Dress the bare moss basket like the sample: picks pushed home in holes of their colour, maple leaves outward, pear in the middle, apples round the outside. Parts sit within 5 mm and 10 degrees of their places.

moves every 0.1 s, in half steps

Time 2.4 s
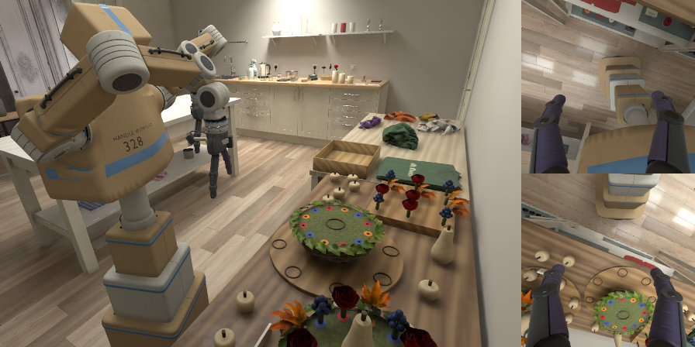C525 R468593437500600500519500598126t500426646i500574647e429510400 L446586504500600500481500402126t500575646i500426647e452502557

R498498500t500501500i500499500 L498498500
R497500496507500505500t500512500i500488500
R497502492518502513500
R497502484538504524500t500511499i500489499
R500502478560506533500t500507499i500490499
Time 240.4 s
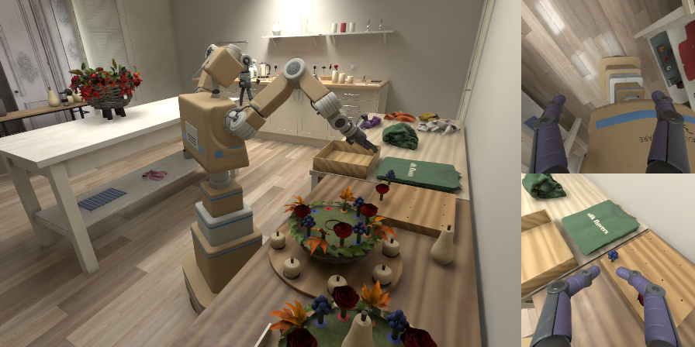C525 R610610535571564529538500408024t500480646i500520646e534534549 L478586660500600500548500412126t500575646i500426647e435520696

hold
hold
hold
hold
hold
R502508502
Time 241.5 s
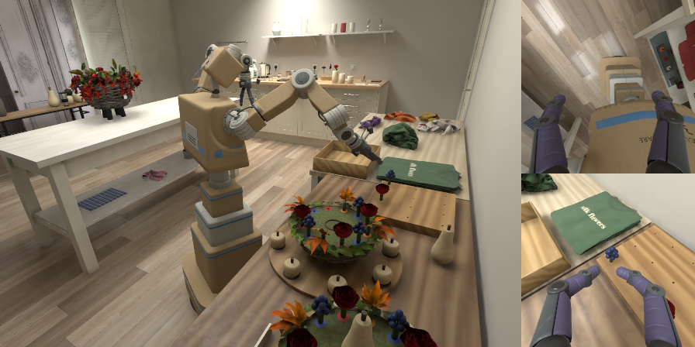C525 R618626537571565527535501406024t500480646i500520646e542546550 L478586660500600500548500412126t500575646i500426647e435520696

R544594511500506498500e536576500
R540580510500506498500e530576509
R526554508500506498500e521560515
R513532506e512542514
R505512503
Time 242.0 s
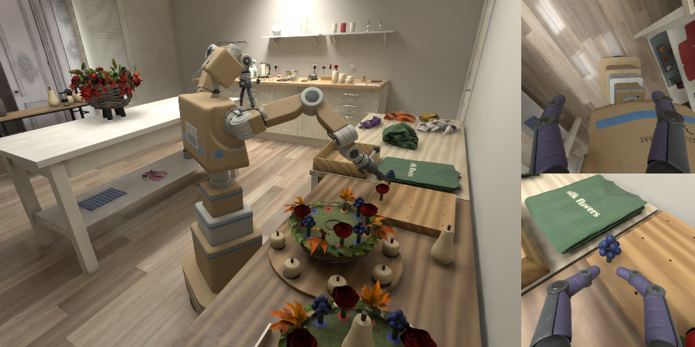C525 R628645539573564524531501405024t500480646i500520646e549562552 L478586660500600500548500412126t500575646i500426647e435520696

hold
hold
hold
R509500503
R519504507e505526507
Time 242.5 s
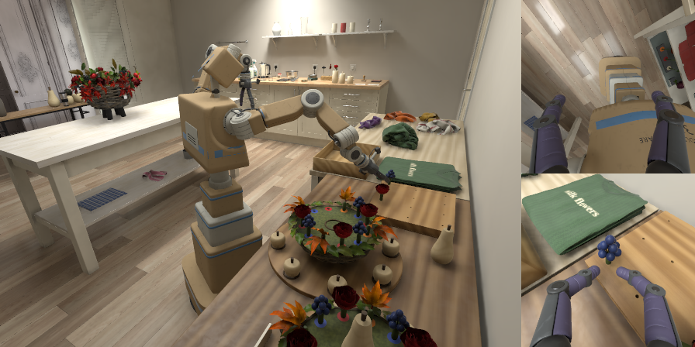C525 R630647539573564524531500405024t500480646i500520646e549564552 L478586660500600500548500412126t500575646i500426647e435520696

R528508510e506538513
R531510513t500505500i500495500e506536509
R526508512e505532505
R517504507t500505500e504520497
R507500505t500505500i500495500e502512498
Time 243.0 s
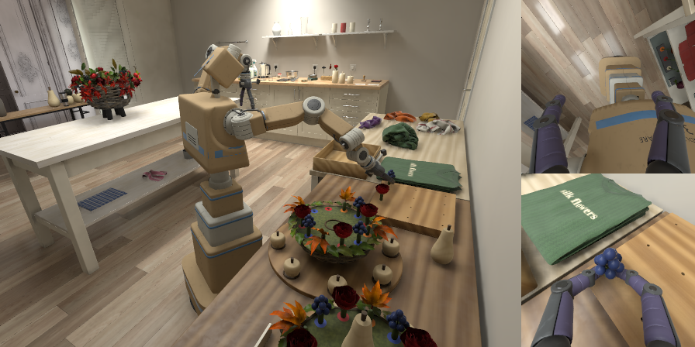C525 R637650541573564524531500405014t500485646i500515646e551572553 L478586660500600500548500412126t500575646i500426647e435520696

Rt500505500i500495500
R496496501t500505500
Rt500502499i500497499
R498494500t500506497i500490496
R498486500t500510495i500483492
